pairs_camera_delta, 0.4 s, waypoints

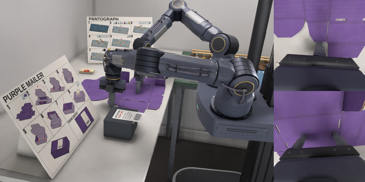R 14 -20 1620, -5 91 42, 18 -41 90, 96. L -116 58 1445, -7 91 42, 96 18 -23, 0. Base. Camera 677, 4 -91 -42

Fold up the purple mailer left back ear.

R: position x=+1 y=+10 z=+4 rotation rx=-0.2 ry=+0.0 rz=-0.2 | L: position x=+4 y=-2 z=+3 rotation rx=+4.0 ry=-6.8 rz=+11.1 grip=+1
